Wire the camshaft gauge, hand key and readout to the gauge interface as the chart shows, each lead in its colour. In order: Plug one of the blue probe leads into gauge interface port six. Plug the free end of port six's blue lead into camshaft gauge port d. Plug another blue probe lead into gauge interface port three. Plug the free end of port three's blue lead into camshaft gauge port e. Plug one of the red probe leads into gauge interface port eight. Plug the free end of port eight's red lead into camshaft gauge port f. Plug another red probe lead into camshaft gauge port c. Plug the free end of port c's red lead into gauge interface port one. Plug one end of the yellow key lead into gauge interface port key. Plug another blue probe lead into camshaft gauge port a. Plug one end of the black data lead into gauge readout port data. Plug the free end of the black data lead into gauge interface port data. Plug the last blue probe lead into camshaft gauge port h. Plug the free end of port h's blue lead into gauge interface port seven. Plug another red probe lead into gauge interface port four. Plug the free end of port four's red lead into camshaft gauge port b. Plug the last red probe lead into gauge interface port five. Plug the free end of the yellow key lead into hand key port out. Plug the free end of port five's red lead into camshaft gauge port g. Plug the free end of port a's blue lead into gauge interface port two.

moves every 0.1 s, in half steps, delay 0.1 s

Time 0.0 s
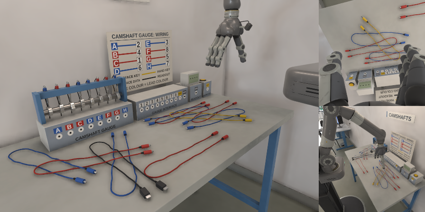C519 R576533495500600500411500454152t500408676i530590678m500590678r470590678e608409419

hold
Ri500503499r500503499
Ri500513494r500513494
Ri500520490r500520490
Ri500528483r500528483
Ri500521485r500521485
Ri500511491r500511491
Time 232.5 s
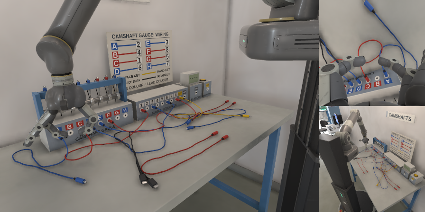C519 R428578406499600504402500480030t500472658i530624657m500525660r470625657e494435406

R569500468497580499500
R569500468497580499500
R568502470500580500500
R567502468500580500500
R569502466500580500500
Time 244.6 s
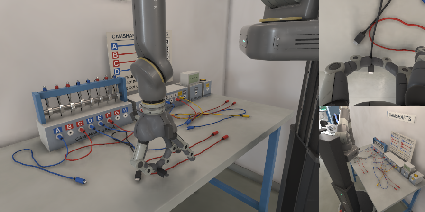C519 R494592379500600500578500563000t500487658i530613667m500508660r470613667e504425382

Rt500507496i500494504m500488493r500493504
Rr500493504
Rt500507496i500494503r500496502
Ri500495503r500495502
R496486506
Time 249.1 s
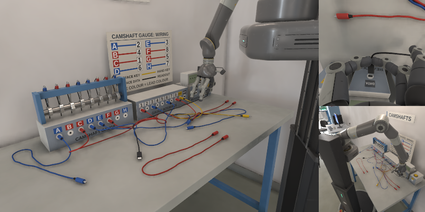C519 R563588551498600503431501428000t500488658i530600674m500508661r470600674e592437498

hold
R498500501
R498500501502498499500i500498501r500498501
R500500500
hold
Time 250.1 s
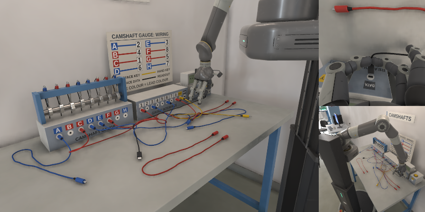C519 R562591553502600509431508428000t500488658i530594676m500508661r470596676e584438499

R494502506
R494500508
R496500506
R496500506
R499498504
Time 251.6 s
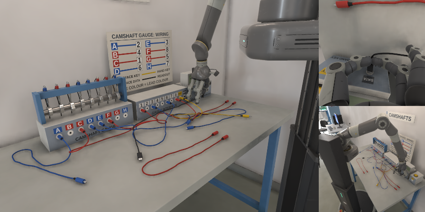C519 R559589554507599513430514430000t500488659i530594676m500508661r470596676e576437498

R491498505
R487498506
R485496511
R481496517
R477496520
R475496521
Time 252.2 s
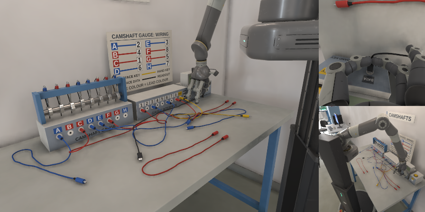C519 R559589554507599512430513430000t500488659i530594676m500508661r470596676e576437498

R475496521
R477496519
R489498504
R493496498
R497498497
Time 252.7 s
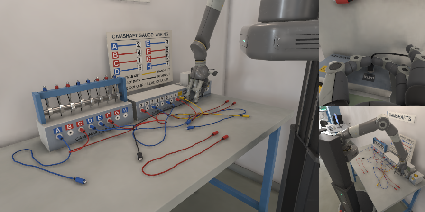C519 R557589556507599513430514430000t500488659i530594676m500508661r470596676e575438498

R500498494
hold
hold
R501500496
hold
Rt500508495i500501500m500487492r500499500
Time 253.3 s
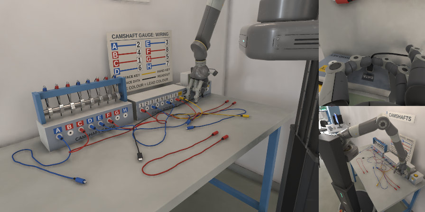C519 R557589555506599513430514429000t500487659i530594676m500508661r470596676e575437498

Rt500504496i500508496m500493494r500507496
Rt500496499i500520489m500504497r500517491
Rt500490501i500520488m500512499r500522487
R501496496t500489501i500516489m500513500r500517488
R501492497t500493500i500514489r500510492
R503486497m500504500r500509492
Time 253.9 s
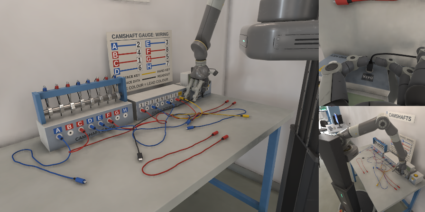C519 R558588555506599513431514429017t500479659i530617663m500519660r470617663e575436498

R509470490500498500500i500506495m500501500
R512454479498492501500
R501454447498482501500
R487464420498470501500
R468478405498462501500
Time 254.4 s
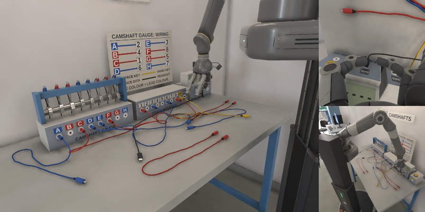C519 R559580549505599513436513425021t500477658i530624657m500521660r470624657e578427494

R452488404496458501500
R445494407496458499500
R443494407496456499500
R442496406496456499500
R445496407496458499500
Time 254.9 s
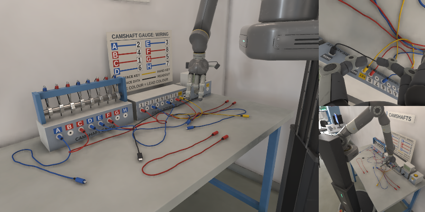C519 R545576521500599511474511404021t500477658i530625657m500521660r470624657e569415486

R443494407496458499500
R443496407496456499500
R443496407496456499500
R443496407497458499500
R441494413497458499500
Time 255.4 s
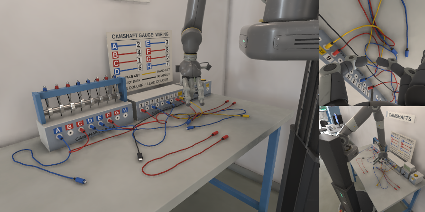C519 R531575497497600508511508401021t500477658i530625657m500521660r470624657e552410476

R435496414497456497500
R434496417497456497500
R431496416497458499500
R434496413497458499500
R439494407497456497500
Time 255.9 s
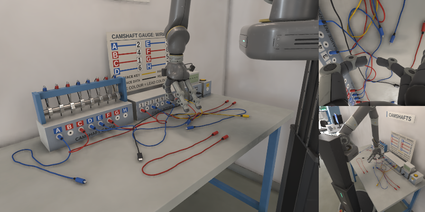C519 R511573471496600504554506416021t500477658i530625657m500521660r470625657e537408463

R445494402497456497500
R451496400497458499500
R454496397497458499500
R456494397499456496500
R452496404499456496500
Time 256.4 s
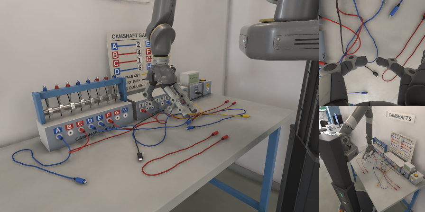C519 R497572444498600501584502445021t500477658i530625657m500521660r470625657e527408453

R447500408499458498500
R443510407499460498500
R444522409499462498500
R452538421499472498500
R462550437498484501500
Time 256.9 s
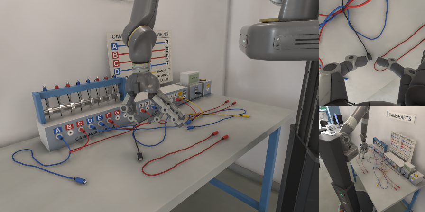C519 R484574421500600501598500478021t500477658i530625657m500521660r470625657e515414445

R472548457
R482536472
R494518487500500500500
hold
hold
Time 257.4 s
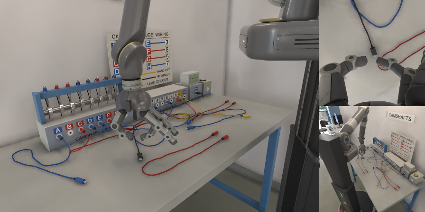C519 R477584410501600500599499485021t500477658i530625657m500521660r470625657e505425438

R501524510e491518503
R504548518e480536503
R504554518e478540497
R503546514501498502500e480534492
R503534508e484526491
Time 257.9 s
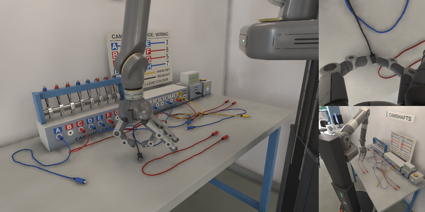C519 R478592413501600500599499485021t500477658i530625657m500521660r470625657e502431438

R501526504e488520489
R499520503500500500500e490514491
R500514500
R500506500
hold
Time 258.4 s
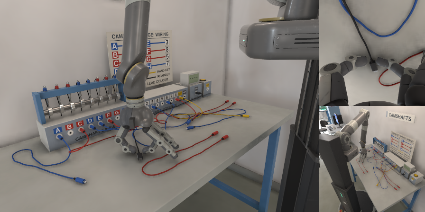C519 R478600414501600500599500486021t500477658i530625657m500521660r470625657e498436437

hold
Rt500505500m500496500
R500502500t500506500m500495500
hold
R499500498t500504500m500495500
Rt500503500m500495500
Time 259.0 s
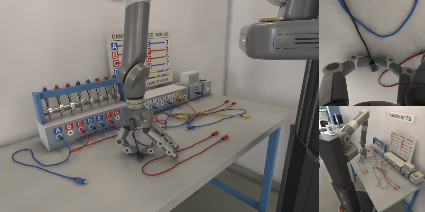C519 R478600414500600500599500486012t500482658i530625657m500517660r470625657e498437436

R500500500t500503500m500495500
Rt500504499m500495500
Rt500504499m500495500
R500498500t500504499m500495500
R501496502t500504500m500495500
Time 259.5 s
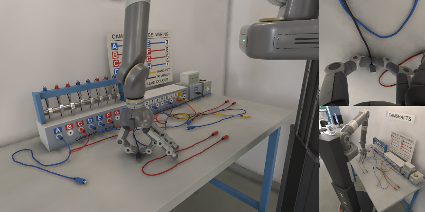C519 R478600414500600500599500486000t500487658i530625657m500509660r470625657e498437436

R501490502t500500499m500499499
R500486500t500503498i500497502m500495497r500498502
R500478500t500505496i500493506m500491494r500493506
R500472500t500507496i500493506m500488493
R500470500i500492506r500492506
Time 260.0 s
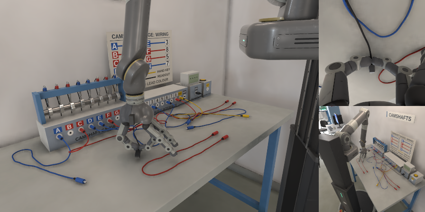C519 R478596414500600500599500486000t500487658i530620660m500508660r470621660e500434437

R500474500t500505497i500492506m500491495r500492506
R500484500t500503498i500492506m500494497r500492506
Ri500493505r500492505
Rt500504498i500494504m500493496r500494504
Rr500495503
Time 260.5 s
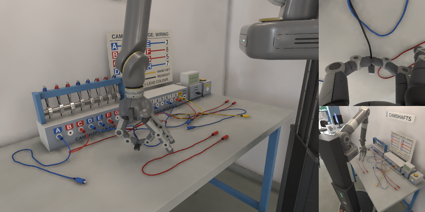C519 R478591414500600500599500486000t500488658i530610668m500508660r470610668e502430439

R501496502t500505497i500496502m500492495r500496502
R506474511m500491495r500496502
R513450525t500506497i500496502m500490494r500496502
R523442549500504500500i500496502r500497502
R535446571500512500500t500507496i500495502m500489493r500496502
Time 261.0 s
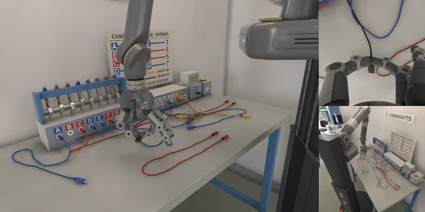C519 R479586416500600500599500486000t500488658i530604672m500508660r470603672e506425441

R541466588501526502500i500495503m500488493r500496502
R542484593503540501500i500496502r500495502
R543492595503548503500i500496502r500496502
R541494596503552503500r500497502
R543492595505554502500i500498501r500498501
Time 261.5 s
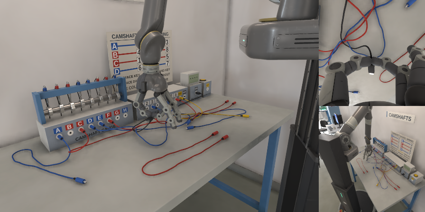C519 R491577442498600502589503454000t500488658i530597675m500508660r470597675e518414450

R548490596507554502500r500498501
R551486593506554500500i500499501
R554484589506554500500
R554482591506554500500
R552482590506554500500i500499500
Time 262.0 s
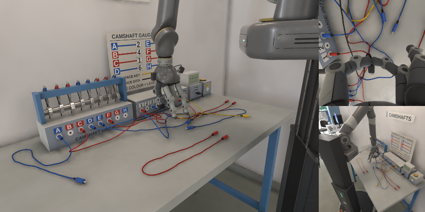C519 R504574468499600508554507416000t500488658i530595676m500508660r470595676e527409456

R553484588506554500500
R557486586506554500500
R561490585506554500500
R563492586506554498500
R565496584505554496500
